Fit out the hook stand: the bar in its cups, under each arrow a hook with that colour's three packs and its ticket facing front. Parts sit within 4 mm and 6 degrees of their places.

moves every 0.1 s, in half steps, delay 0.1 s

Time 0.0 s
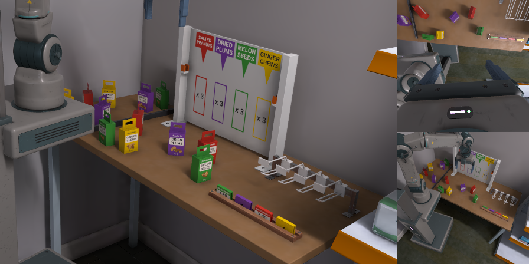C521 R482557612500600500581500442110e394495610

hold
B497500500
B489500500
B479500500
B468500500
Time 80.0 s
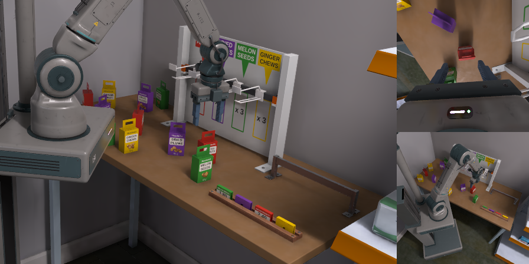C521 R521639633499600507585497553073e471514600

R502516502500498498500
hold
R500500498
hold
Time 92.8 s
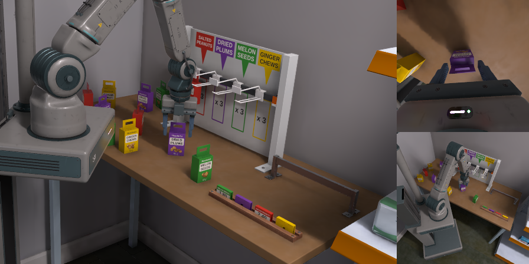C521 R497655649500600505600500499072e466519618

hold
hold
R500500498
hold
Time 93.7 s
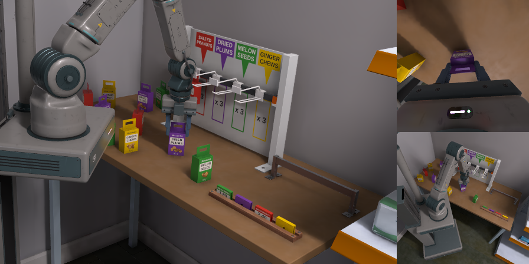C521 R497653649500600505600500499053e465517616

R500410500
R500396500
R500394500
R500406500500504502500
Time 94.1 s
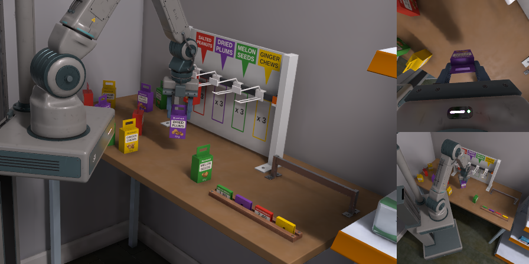C521 R497636649501600505600499499053e457509609

R500426502500510502500
R500458508498520502500
R500482512498528502500
R498496514496534502500
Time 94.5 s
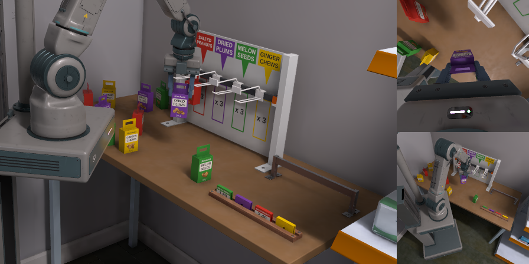C521 R497620650500600505599500489053e448503603

R498502512496538500500
R498502514496538500500e492504524
R498502514498538502500e494506524
R498502514498538502500
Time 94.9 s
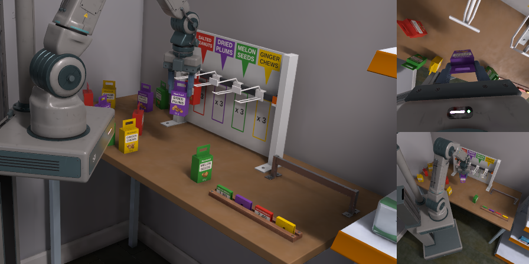C521 R496620653500600502593501462053e447504608

R500502514496538502500
R500502516496536500500
R502506518498536500500
R512510532498528502500
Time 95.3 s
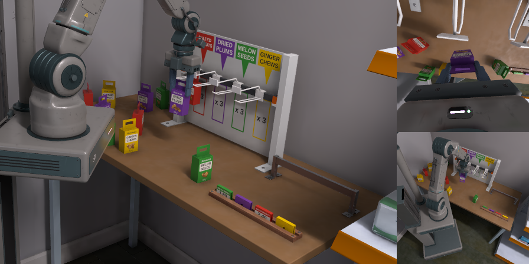C521 R496621655500600500580500441053e446505611

R523512544498520502500
R525514544
R518512534500504500500
R510506518
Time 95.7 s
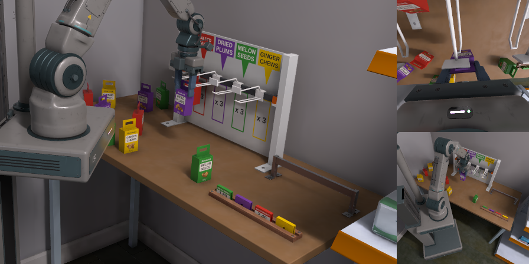C521 R500623663498600499570500429053e450509618

hold
hold
hold
hold
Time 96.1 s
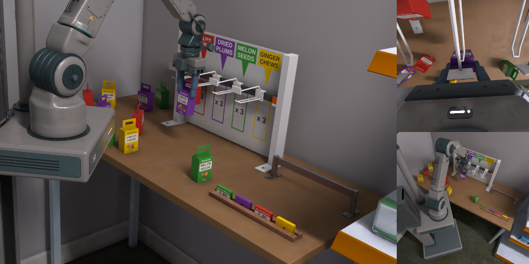C521 R501624666498600499569500428053e451511620

R506500506498500502500
R510498512494500504500
R514500516492500506500
R516502516494500506500
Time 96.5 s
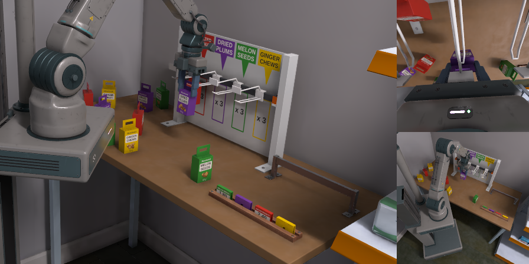C521 R502624667497600497569500428053e452512621

R516506516
R518506516
R520504520
R522504522
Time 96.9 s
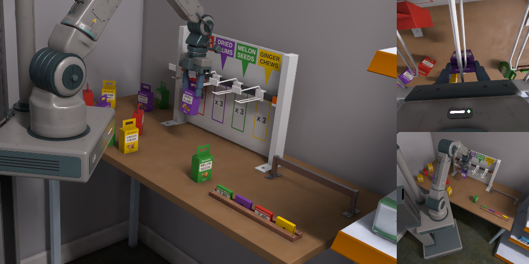C521 R506625671494600494569500428053e456517625

R528504528502500496500
R536502534506500492500
R545502541510500490500
R549502545512500490500
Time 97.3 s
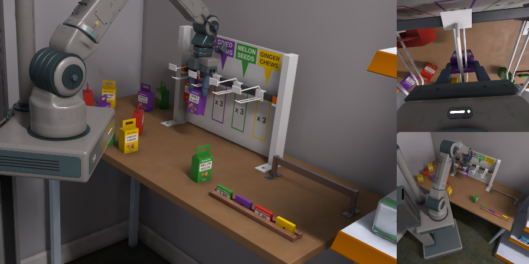C521 R513625678498600497569499428053e460522629

R545502541510500490500
R536502534508500492500
R524504524
R514506514502500498500
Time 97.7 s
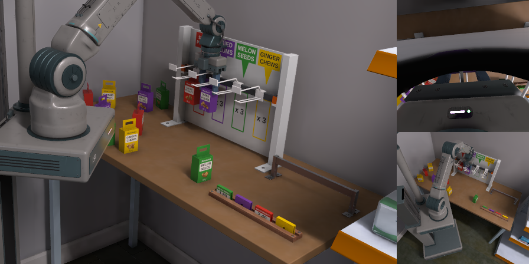C521 R521626685504600503569500428053e462525631

hold
R502500502
hold
hold
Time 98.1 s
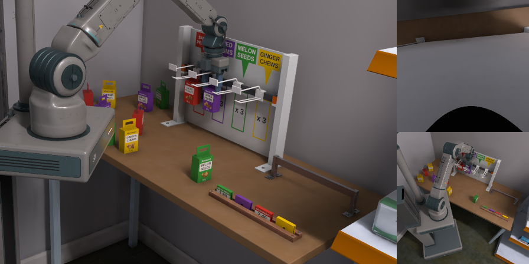C521 R523627687504600504569500428053e464527632

R498500498500500500519
hold
hold
R500500500
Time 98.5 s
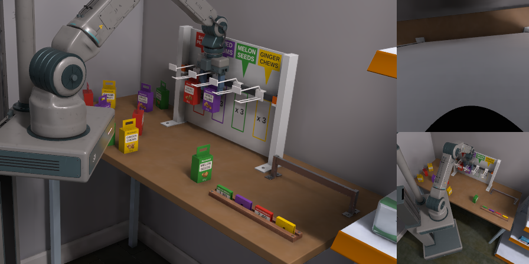C521 R523627687504600504569500428072e463527632

hold
hold
R496486496
R490474490
R472474472
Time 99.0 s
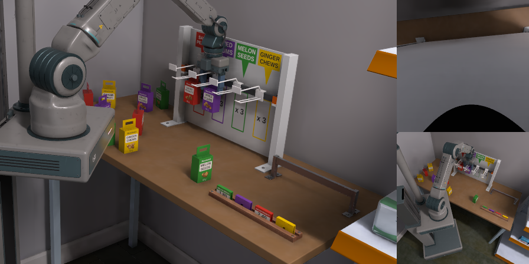C521 R523626687504600504569500428072e463526632

R453482455
R435488437
R423492427
R421496425
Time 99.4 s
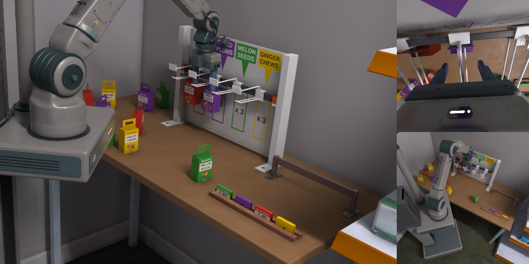C521 R514622678505600504569500428072e456517625

R425498431500496500500
R439500449498488500500
R452504467498478502500
R460510480500468502500
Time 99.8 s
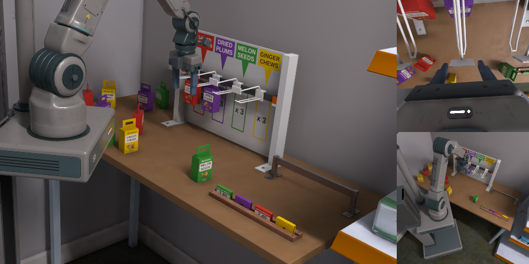C521 R498621664505600504572499431072e447507615

R464514484500464500500
R464512486500462500500
R464512486498462500500e490494492
R464514486498462500500e490494494
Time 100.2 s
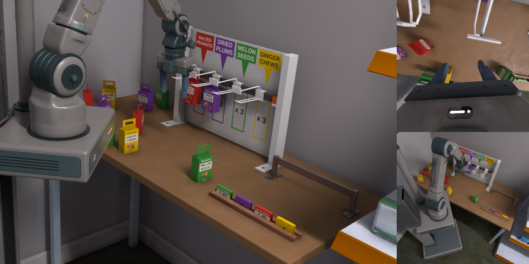C521 R490624660504600505587499451072e445504611

R464514486500462500500e494494490
R464512484500462502500e496494488
R464512486500462502500
R464512486500462500500
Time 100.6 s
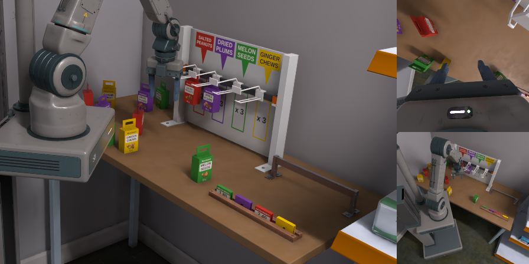C521 R482627657502600505598499478072e443503609

R464514486500462500500
R462512486500462500500
R464512486500462500500
R464512484500462500500
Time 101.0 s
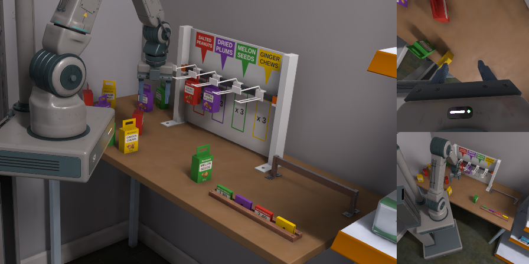C521 R474630655500600505600499507072e443502607

R464514484500462500500
R464514486500462500500
R464514486500462500500
R464512486500462500500
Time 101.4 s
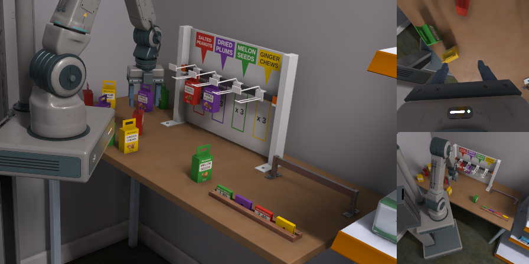C521 R466633652499600505594499535072e442502606

R464512486500462500500
R468516488500468500500
R476520490498474500500
R486526494500484500500
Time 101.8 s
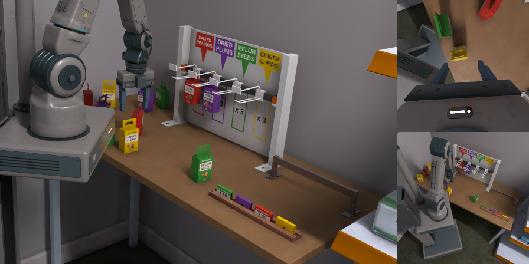C521 R459636649498600505581499559072e442502605

R492530496
R498520498
hold
hold
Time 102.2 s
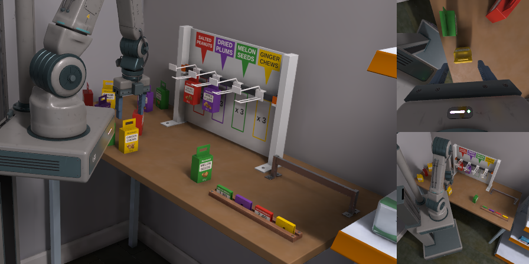C521 R457641648498600505577499564072e445504609

hold
R500500500
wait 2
R502514500498498502500
R502530500
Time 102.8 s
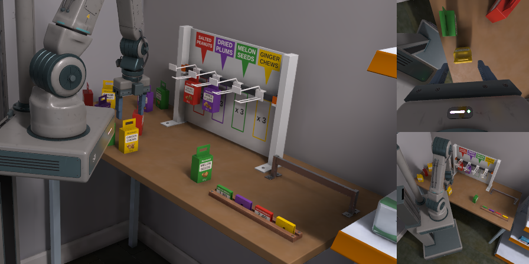C521 R457641648498600505577499564072e445504609

R502548500
R500558500
R500550498500498500500
R500534500
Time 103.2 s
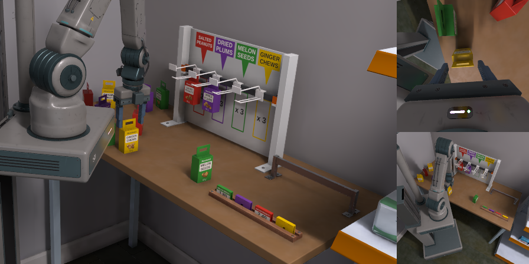C521 R457651648497600504576500565072e450509617

R500516500
hold
hold
R500500498500500500480
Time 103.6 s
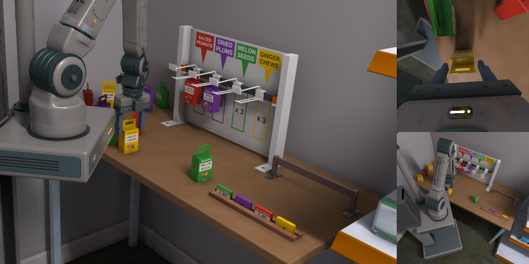C521 R457655648497600504576500565072e452513622

hold
hold
hold
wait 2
R500484500
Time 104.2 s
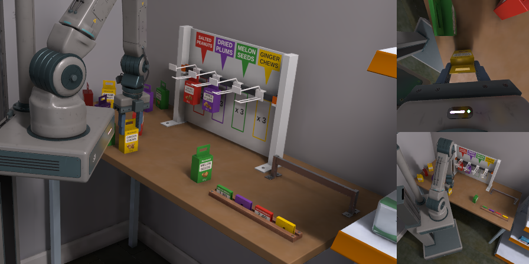C521 R457655648497600504576500565053e452513622

R500466500
R500436500
R500412500
R500396500e441446415
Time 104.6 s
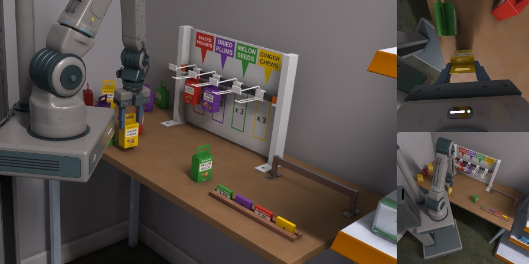C521 R457648648497600504576500565053e449508615

R502394500500502500500
R506406500500506500500
R516426496500510500500
R532456492498520502500
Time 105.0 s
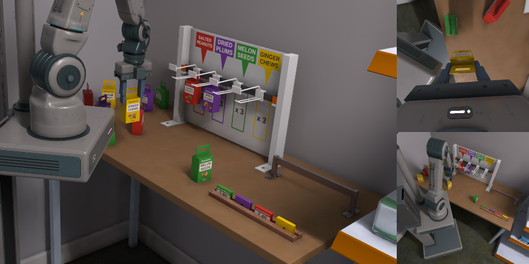C521 R458626648497600504577500564053e436498598

R544482487498530502500
R554498487498534500500
R556500485498538500500
R556502483498538500500
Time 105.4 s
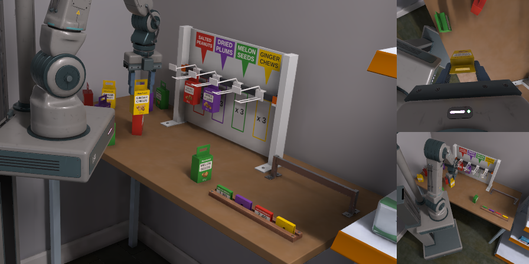C521 R468620645497600503589501545053e436497594

R558502483498538500500
R558502485498538498500
R558500485498538498500
R556500483498538500500
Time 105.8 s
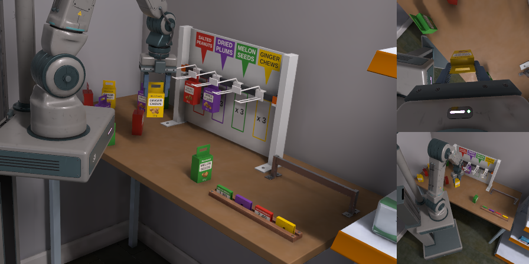C521 R480620642498600503598501517053e441498595

R558502483498538500500
R558502485498538500500
R556500485496538500500
R556500483496538500500
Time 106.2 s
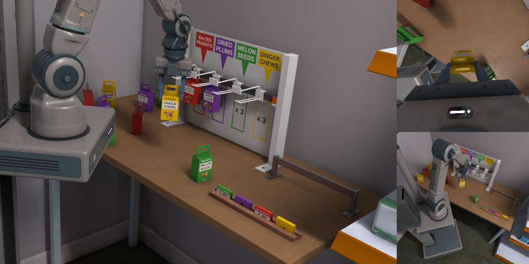C521 R491621639499600502600502492053e445500597

R556502483498538498500
R558502483498540498500
R558500485498538500500
R556502485498538500500
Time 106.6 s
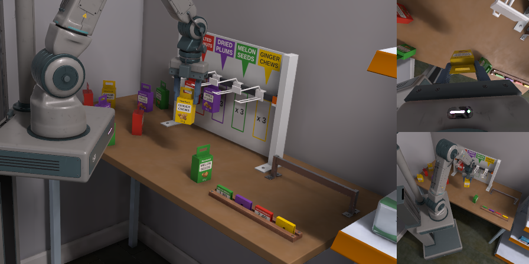C521 R503621635499600500593501464053e451502599

R558502483498538498500
R562502483498538498500
R570504485498534500500
R584510489500526500500
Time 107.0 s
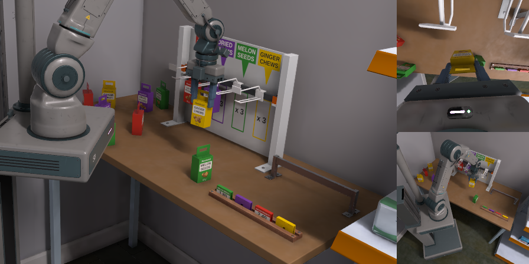C521 R516621632499600499579500439053e457506601

R590514493500518500500e554540521
R572514493
R544510497
R520504498
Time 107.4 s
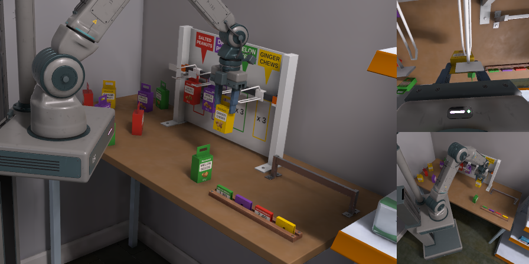C521 R533624630498600498570500428053e468513605

hold
hold
hold
hold
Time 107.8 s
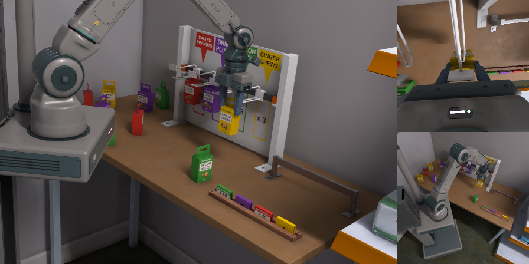C521 R536624630499600499570500429053e469515605

R504498506496502502500
R510498512494502506500
R514498516494502506500
R516500516494500506500
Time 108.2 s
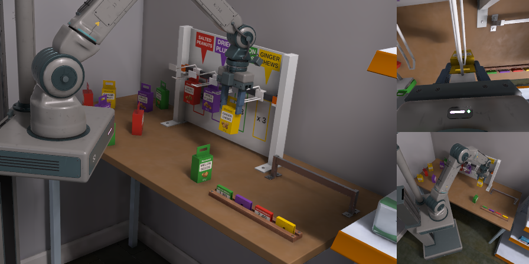C521 R537624632496600495569500428053e472517607

R516504516
R518508518
R520506518
R522502522
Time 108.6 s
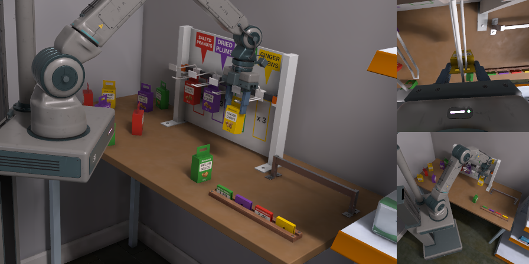C521 R541625635494600494569500428053e474521610

R528502528504500496500
R536502536508500492500
R545502541510500490500
R549502545510500490500
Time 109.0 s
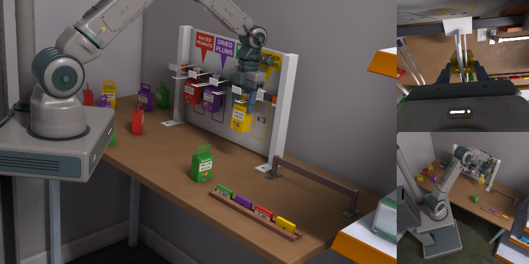C521 R547625641498600497569500428053e478525612

R545504541510500490500
R536504532508500492500
R524504522
R514504514
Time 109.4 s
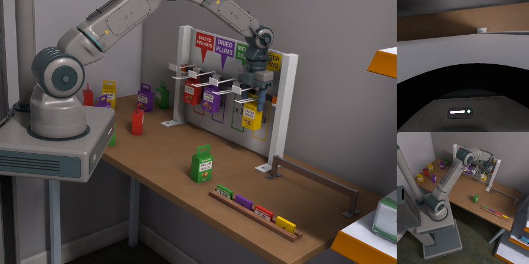C521 R557626650504600503569500428053e482531614

R506502508
hold
hold
R500500498500500498519
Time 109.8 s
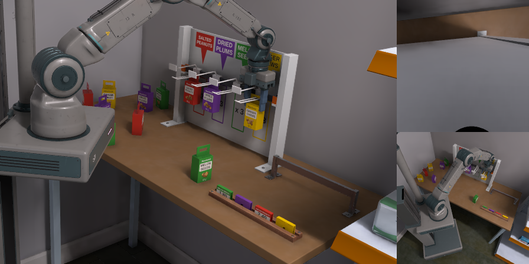C521 R557627651504600503569500428053e483532615

hold
R500500500
hold
hold
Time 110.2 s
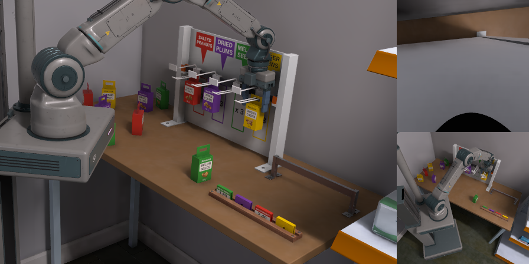C521 R558627651505600503569499428072e483532615

hold
R496486496
R490474490
R472474472
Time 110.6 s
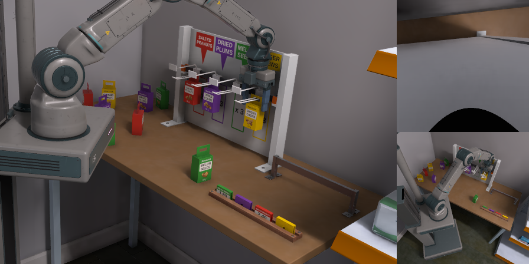C521 R557625650504600503569499428072e482531615

R451482453
R433488437
R423492429
R417494427
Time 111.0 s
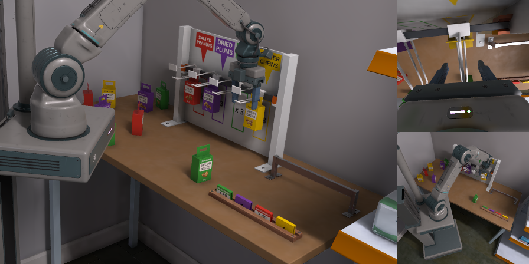C521 R546622640505600503569499428072e475521609

R415498435500502502500
R410502465
R404508499500504502500
R398512525
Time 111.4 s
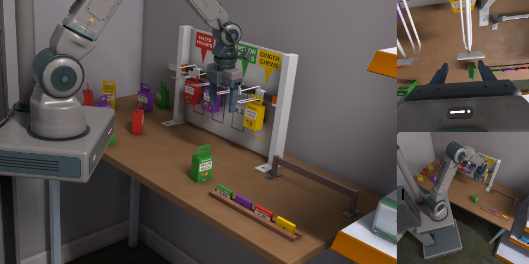C521 R527622629504600504568500427072e463509601

R396516533498504500500
R396516535500504500500
R396514537500506500500
R396514537500506502500
